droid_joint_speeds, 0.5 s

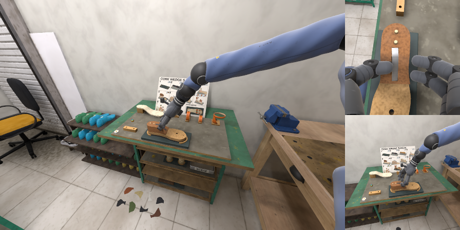R joints 133 39 -128 122 -34 13 -158, 706 -48 87, 22 48 -85, 91 -42 0, 32, tips 0 -28 158, 15 25 160, -15 26 160. Torso joints 513. Base. Head -9 30. Camera 143 -20 474, 86 -14 -50, -16 -99 0

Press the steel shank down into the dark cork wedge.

[0.07, 0.04, 0.03, 0.07, -0.05, 0.02, 0.04, 0.80, 0.000, 0.000, 0.000, 0.000, 0.000, 0.000, 0.000, 0.000, 0.000, 0.000, 0.000, 0.000, 0.000, 0.00, 0.00]
